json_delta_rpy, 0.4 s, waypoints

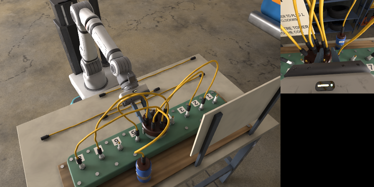R 712 -44 187, 86 -9 -49, -11 -99 0, 25. Base. Camera 1095 -310 867, -55 36 -76, 57 82 -3

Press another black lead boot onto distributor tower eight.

{"arm": {"position": {"x": -29.0, "y": 0.7, "z": 13.7}, "rotation": {"roll": -2.1, "pitch": 6.4, "yaw": 2.8}}, "base": {"forward": 0.1, "left": 0.0, "turn_left": 0.0}}
